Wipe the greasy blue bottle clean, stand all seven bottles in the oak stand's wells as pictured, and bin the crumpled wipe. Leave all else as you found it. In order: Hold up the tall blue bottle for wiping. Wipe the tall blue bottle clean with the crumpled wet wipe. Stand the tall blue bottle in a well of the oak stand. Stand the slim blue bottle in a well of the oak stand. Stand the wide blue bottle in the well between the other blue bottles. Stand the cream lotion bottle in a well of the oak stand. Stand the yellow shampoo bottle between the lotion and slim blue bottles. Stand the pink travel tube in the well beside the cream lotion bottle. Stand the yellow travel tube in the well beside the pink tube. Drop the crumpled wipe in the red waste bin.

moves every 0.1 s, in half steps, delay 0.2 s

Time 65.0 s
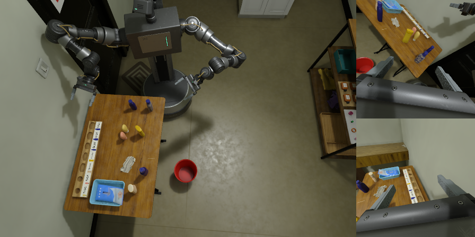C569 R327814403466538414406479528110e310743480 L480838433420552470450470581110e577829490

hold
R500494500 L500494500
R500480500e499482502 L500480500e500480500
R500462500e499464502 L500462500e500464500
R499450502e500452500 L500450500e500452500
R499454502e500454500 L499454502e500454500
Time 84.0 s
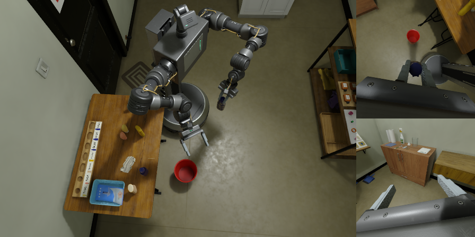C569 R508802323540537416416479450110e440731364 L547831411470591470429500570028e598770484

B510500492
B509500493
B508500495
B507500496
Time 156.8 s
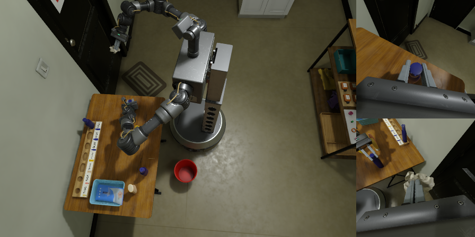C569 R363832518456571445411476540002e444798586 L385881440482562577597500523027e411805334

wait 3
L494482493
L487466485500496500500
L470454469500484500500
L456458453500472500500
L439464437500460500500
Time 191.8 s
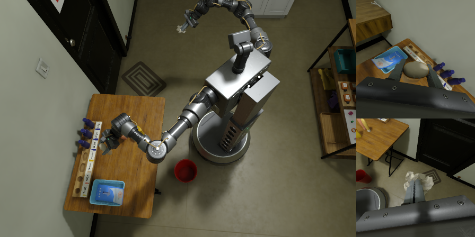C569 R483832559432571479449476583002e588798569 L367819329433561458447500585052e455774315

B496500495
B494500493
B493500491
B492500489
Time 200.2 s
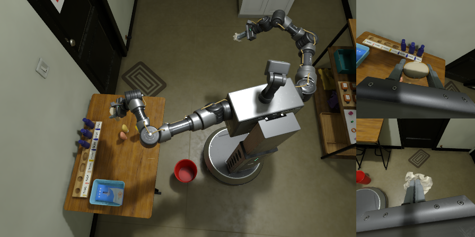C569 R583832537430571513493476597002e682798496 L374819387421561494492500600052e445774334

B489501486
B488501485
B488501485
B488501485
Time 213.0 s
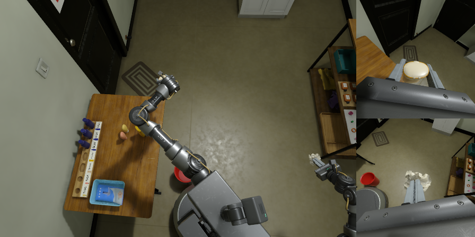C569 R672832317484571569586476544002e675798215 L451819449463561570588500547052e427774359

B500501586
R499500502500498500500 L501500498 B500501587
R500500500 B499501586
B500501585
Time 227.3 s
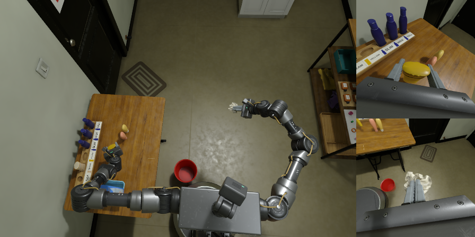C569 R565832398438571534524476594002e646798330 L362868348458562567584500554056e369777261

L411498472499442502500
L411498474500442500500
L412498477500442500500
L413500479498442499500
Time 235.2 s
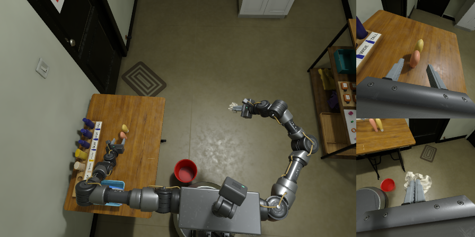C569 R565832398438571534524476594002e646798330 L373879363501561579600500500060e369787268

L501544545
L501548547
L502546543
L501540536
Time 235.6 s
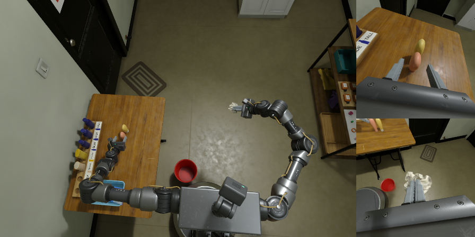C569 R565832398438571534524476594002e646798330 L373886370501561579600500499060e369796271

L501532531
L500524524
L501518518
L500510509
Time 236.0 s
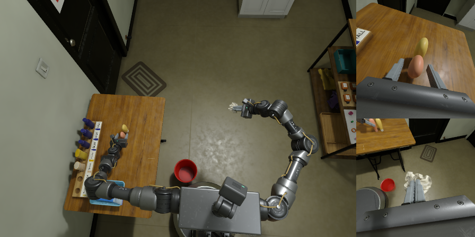C569 R565832398438571534524476594002e646798330 L373894377501561579600500499060e371807276

hold
hold
L502500501500500500465
hold
L500500500
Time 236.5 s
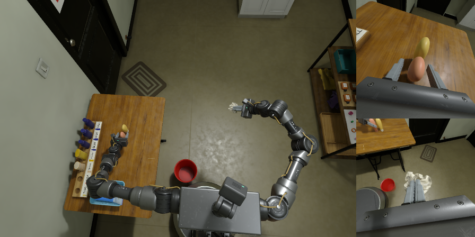C569 R565832398438571534524476594002e646798330 L373896379501561579600500500060e372810277

hold
hold
hold
hold
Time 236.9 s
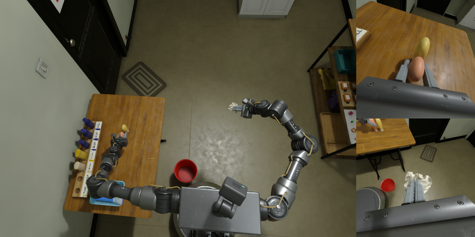C569 R565832398438571534524476594002e646798330 L373896379501561579600500500033e372810277

hold
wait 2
L497482492
L489466482500498500500
L470454460499492502500
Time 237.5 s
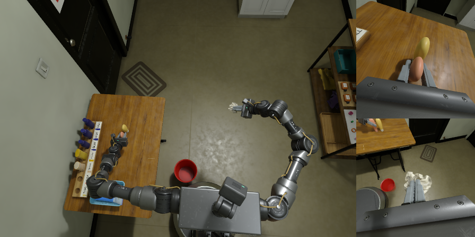C569 R565832398438571534524476594002e646798330 L373896379501561579600500499027e372810277

L455456435500486500500
L442462416500480500500
L435470406500478500500
L432480405500476500500
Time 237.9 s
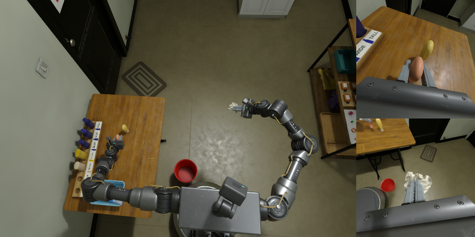C569 R565832398438571534524476594002e646798330 L367887369495562579600500506027e370800273

L429486401500476500500
L431488402500476500500e501454478
L430490399500476500500e502460477
L432490400502476501500
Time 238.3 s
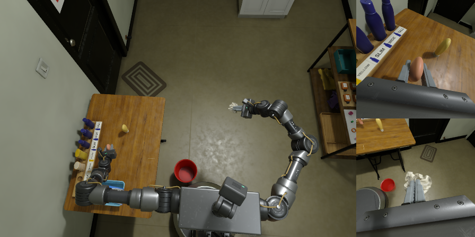C569 R565832398438571534524476594002e646798330 L353883350482562577597500522027e369786267

L432494400502476501500
L432496400500476500500
L429496401500476500500
L430496399500476500500
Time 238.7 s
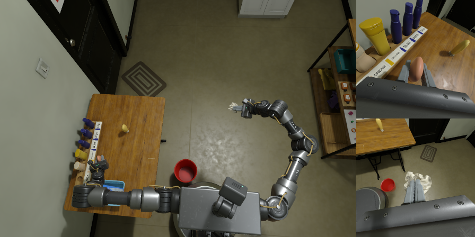C569 R565832398438571534524476594002e646798330 L339882330470561573592500538027e369780264

L432496398500476500500
L431498397500476500500
L432498400499476502500
L437502407499478502500
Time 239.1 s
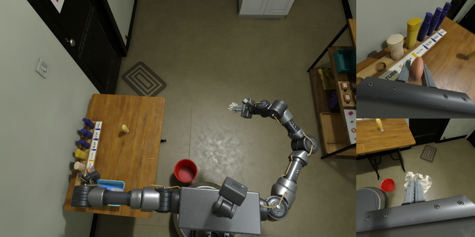C569 R565832398438571534524476594002e646798330 L325881310459561567585499553027e369778262

L446504418500480500500
L458506439500486500500
L473506459
L486506478
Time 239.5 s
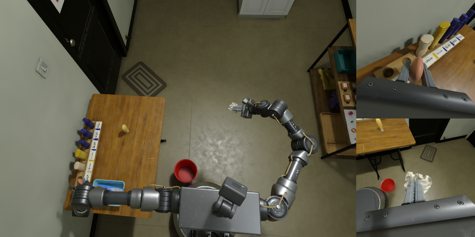C569 R565832398438571534524476594002e646799330 L314881294450561561577499563027e369781262

L493502490
L499500497500498500500
hold
hold
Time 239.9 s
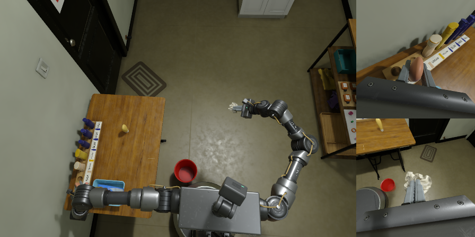C569 R565832398438571534524476594002e646798330 L310882288448561560575500566027e369784262

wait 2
L487500514
L475502530
L460502548
L452504555
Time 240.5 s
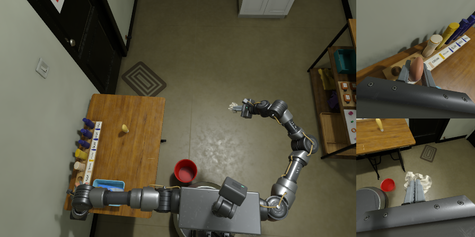C569 R565832398438571534524476594002e646798330 L310882288448561559575500566027e369784262

L454508552
L464514540
L481524522
L491532509
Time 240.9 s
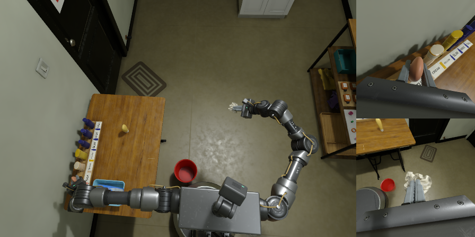C569 R565832398438571534524476594002e646798330 L301883299448561559575499566027e369787263

L499534502
L500532500
L500528500
L500524500
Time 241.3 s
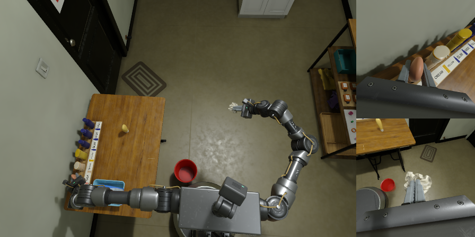C569 R565832398438571534524476594002e646798330 L298889302448562559575499566027e369794264

L500514500
hold
hold
L501500498500500500519
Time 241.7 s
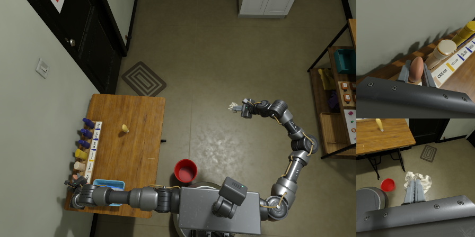C569 R565832398438571534524476594002e646798330 L298894302448561559575500566027e369799265

hold
L500500500
hold
hold
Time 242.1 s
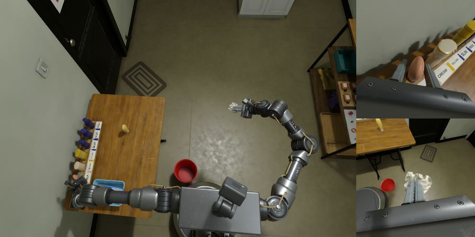C569 R565832398438571534524476594002e646799330 L298894302448561559575500566046e369799265

hold
L507484494
L513466486
L520442476
L530426472500500500524
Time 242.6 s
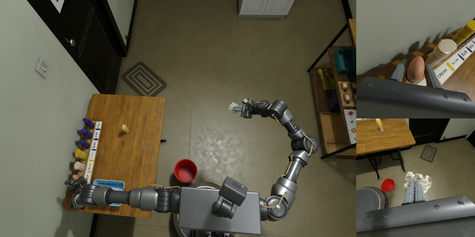C569 R565832398438571534524476594002e646799330 L299893302448561559575500566046e369798265

L546418482
L561420502502498501500
L574440530502496501500e514410484
L580458555502496501500e514428489
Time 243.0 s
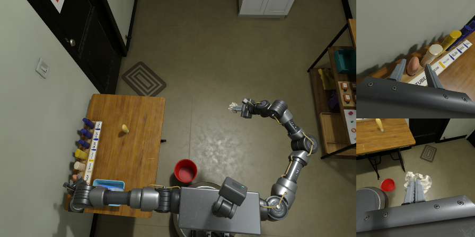C569 R565832398438571534524476594002e646798330 L305880297447561559575500567057e369782263

L584478572502496501500
L579488576
L579496581500496500500
L577498582500496500500
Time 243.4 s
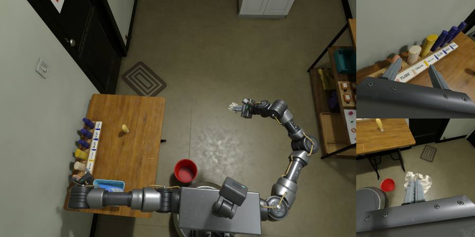C569 R565832398438571534524476594002e646798330 L320870306445560558572500569070e371767261

L577502582502496501500
L574504583502496501500
L573506585502496501500
L572506586502496501500
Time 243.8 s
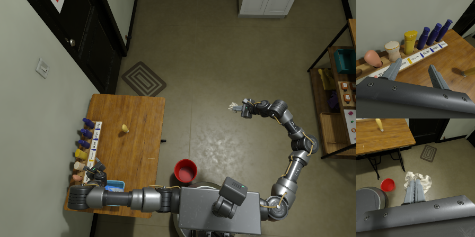C569 R565832398438571534524476594002e646798330 L335870322443559557570500571070e372767262

L573510585502496501500
L573510585502496501500
L573510585500496500500
L571510586499496502500
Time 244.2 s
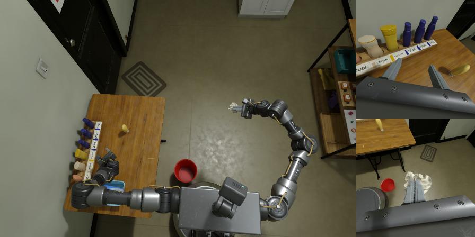C569 R565832398438571534524476594002e646798330 L350871339441558556568500573070e370776265

L569512585501496503500
L571512586501496503500
L571512586502494501500
L570512583
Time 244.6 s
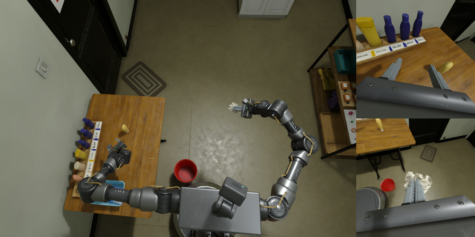C569 R565832398438571534524476594002e646798330 L364873356438557554566500575070e369796273

L563514578499496502500
L552514568
L538512551499498502500
L522510532
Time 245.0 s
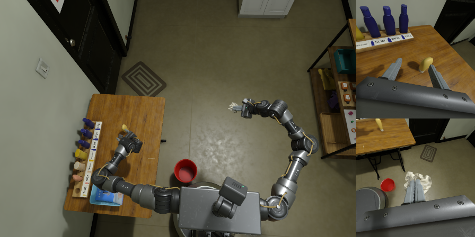C569 R565832398438571534524476594002e646798330 L378876373437556553564499577070e377819289

L511506518
hold
L501500503
hold
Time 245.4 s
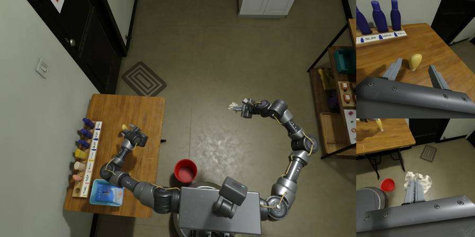C569 R565832398438571534524476594002e646798330 L383878381436556552563500578070e383826297

hold
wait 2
L493510506
L483524512
L473536521
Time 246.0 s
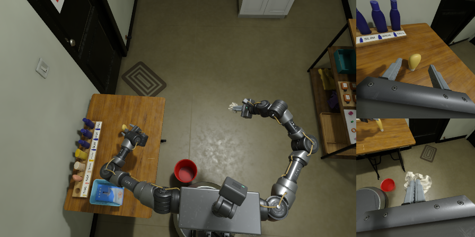C569 R565832398438571534524476594002e646798330 L384878381436556552563500577070e383826297

L469544525
L465548528
L465546528
L471540524
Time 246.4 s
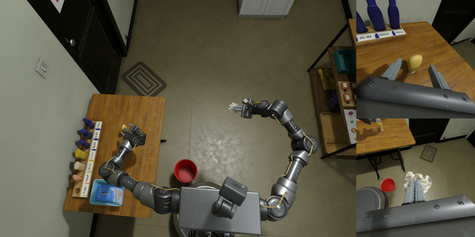C569 R565832398438571534524476594002e646798330 L380883384436556552563501578070e382823298

L476532520
L483526514
L486518511
L492510507502500501500
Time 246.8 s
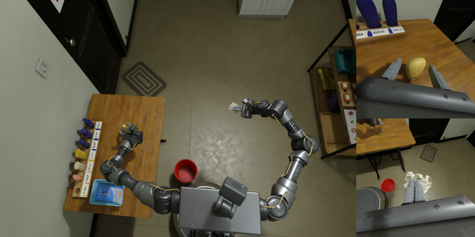C569 R565832398438571534524476594002e646798330 L373893390436556552563501578070e384823300

hold
hold
L501498498500500500466
hold
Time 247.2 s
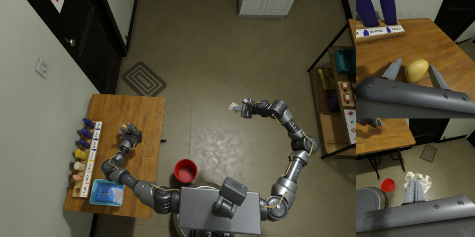C569 R565832398438571534524476594002e646798330 L371895392435556552563500578070e384824301

L500500500
hold
hold
hold
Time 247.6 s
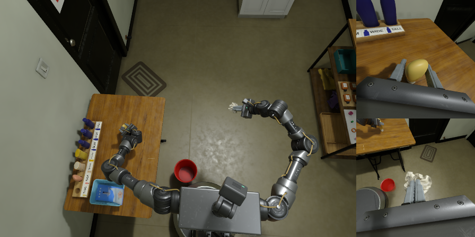C569 R565832398438571534524476594002e646798330 L371895391435556552563500578043e384824301

hold
hold
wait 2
L498484495
L494466489
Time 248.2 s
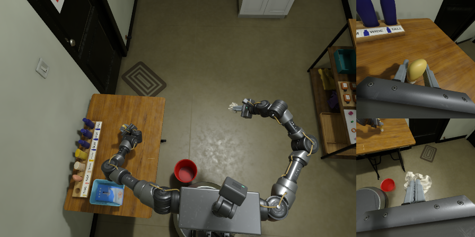C569 R565832398438571534524476594002e646798330 L371895392435556552563500578037e384824301

L485446471500496500500
L479438451500494500500
L465442429500492500500
L457452412500492500500
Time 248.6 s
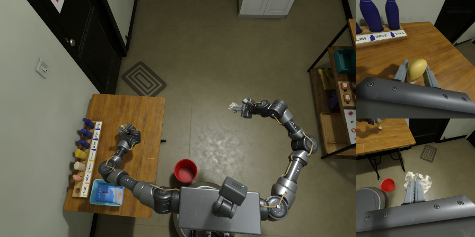C569 R565832398438571534524476594002e646798330 L369888388435556551562500578037e382821298

L452464403500492500500
L452472399500490500500
L450480398498490499500
L450484398500490500500
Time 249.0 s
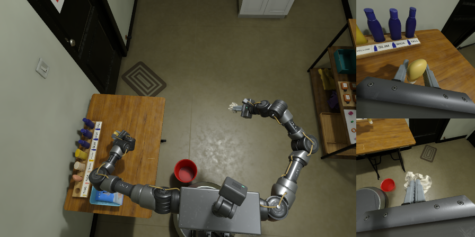C569 R565832398438571534524476594002e646798330 L361879371432555548558500581037e375812287

L450486398500490500500
L449488395500490500500
L451490396500492500500
L451494396500492500500e495428449
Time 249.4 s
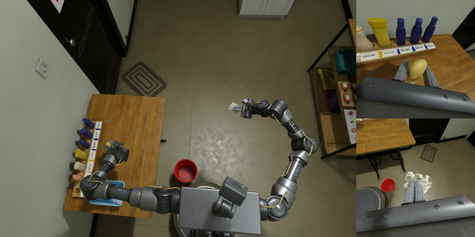C569 R565832398438571534524476594002e646798330 L351876350429555544552500585037e370798275

L452494399498490499500
L451494396498490499500
L450496398499492502500
L451498396499492502500
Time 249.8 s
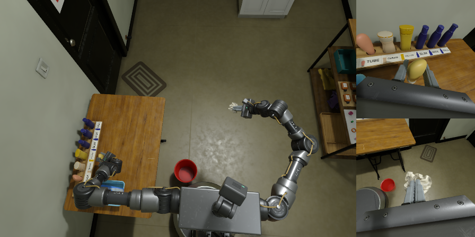C569 R565832398438571534524476594002e646798330 L342874330427556539547500588037e369783264

L451500396500490500500
L453500397500490500500
L452502399500492500500
L451504396500492500500
